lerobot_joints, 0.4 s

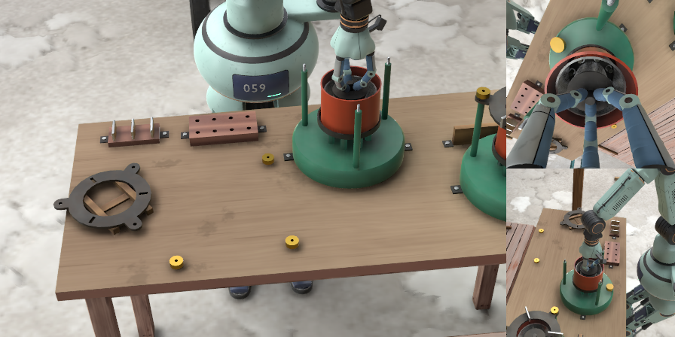R joints -29 9 120 -7 46 24, 334 183 201, -1 -2 -100, 99 16 -1, 11, tips 0 -14 146, 12 7 146, -11 7 146. Torso joints 278. Base. Camera 1838 -93 1289, -75 2 -66, 8 100 -5
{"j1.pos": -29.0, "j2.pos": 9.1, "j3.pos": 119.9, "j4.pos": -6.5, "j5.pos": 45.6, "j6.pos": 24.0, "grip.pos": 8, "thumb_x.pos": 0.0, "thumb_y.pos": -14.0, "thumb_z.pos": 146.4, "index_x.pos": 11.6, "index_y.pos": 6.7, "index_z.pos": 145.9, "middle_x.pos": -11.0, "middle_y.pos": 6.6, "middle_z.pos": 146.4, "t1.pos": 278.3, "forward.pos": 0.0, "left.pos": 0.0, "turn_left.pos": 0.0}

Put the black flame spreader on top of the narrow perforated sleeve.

{"j1.pos": -28.9, "j2.pos": 9.8, "j3.pos": 120.4, "j4.pos": -6.7, "j5.pos": 44.3, "j6.pos": 24.1, "grip.pos": 0, "thumb_x.pos": 0.0, "thumb_y.pos": -1.2, "thumb_z.pos": 140.3, "index_x.pos": -2.7, "index_y.pos": -1.7, "index_z.pos": 137.3, "middle_x.pos": 4.3, "middle_y.pos": -2.8, "middle_z.pos": 137.1, "t1.pos": 278.3, "forward.pos": 0.0, "left.pos": 0.0, "turn_left.pos": 0.0}
